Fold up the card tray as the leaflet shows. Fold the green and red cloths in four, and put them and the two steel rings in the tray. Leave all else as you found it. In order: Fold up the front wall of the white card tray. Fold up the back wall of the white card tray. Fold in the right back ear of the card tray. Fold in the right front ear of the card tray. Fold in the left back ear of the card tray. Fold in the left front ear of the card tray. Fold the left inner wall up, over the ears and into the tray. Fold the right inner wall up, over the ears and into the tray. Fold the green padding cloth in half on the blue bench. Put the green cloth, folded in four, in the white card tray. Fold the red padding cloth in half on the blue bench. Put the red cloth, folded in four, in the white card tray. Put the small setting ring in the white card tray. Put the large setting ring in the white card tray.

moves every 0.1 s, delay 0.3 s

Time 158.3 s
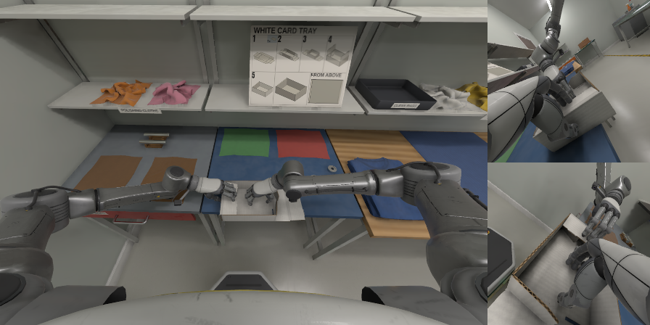C550 R518672337500600500400500501060t513514634i525592635m507588634r489589632e617587306 L479663336539592500408539501048t515474634i525411635m507409635r489414631e373595293 E500550

Rt500505500 L500516499499500516500t500498500e517471534
Rt500505500 L500518499499500517500t500498500e522468537
L499518499499500517500t499498500e526467537
L497515499499500513500t499499500
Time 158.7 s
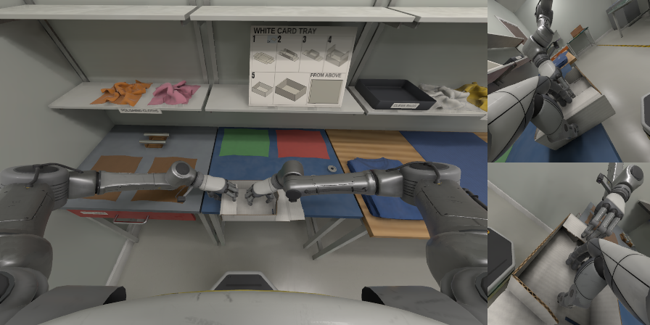C550 R518672337500600500400500501060t513514634i525592635m506588634r489589632e617587307 L480663337524597501403524501048t515474633i525411635m507410633r489415631e375584303 E500550

L495515499t499499500r500501500
Lt499499500
hold
Lt499499499r500501500
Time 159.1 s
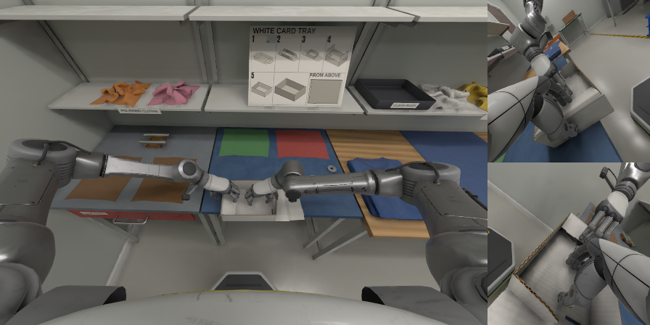C550 R518672337500600500400500501060t513515634i525593635m507589635r489589632e616587306 L479664336512599501401512501048t515473633i525410635m507408634r489414631e380573313 E500550

L497513499499500504500t499502500
Rt500503500i499496500 L497510499499500502500t499507500m499507501
Rt500503500 L498506499500500500500t498509501
Rt500503500 L498503499500500500500t499508501m499507502
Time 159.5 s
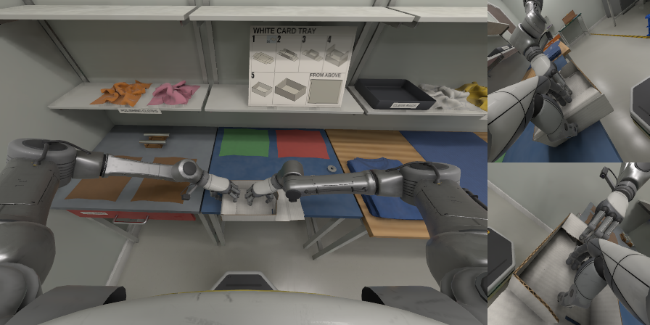C550 R518672337500600500400500501059t513515634i525593635m507588634r489589632e616587306 L479664336512599501401512501048t515473633i525410635m507408634r489414631e381573313 E500550

L497501499499499499500i500506500m500508501
Ri500497501 L497499499499500498500i500506500m500509501
L497498499500500498500i499506500m500510500
L498496500
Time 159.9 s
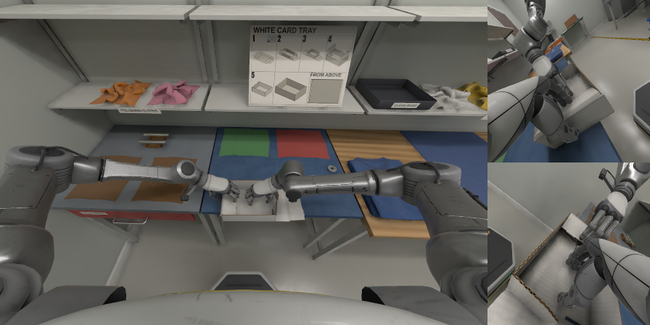C550 R518672336500600500400500501060t513514634i525593635m506588634r489589632e617587306 L480663336516599501401516501055t513482634i525412635m507409635r489414631e379576310 E500550

Rt500504500 L498497500500500499500i500499500m500505499
Rt500505500 L498499500500500498500
Rt500505500i499496500 L499500499m500502499
Rt500505500
